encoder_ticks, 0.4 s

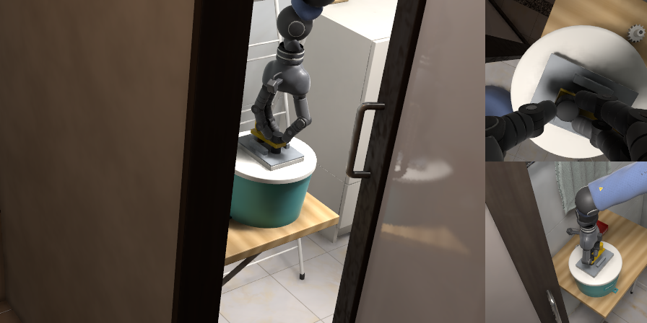R joints 130 31 -143 105 -53 24 -145, 774 -269 219, 0 0 -100, 52 -85 0, 18, tips 0 -22 176, 15 19 177, -15 17 177. Torso joints 637. Base. Camera 1647 1129 1083, -42 -75 -50, -89 44 10
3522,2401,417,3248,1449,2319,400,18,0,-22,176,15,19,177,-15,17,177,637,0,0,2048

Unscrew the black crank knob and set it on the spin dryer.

3493,2431,481,3240,1384,2304,667,22,0,-24,176,15,22,177,-15,20,176,636,0,0,2048
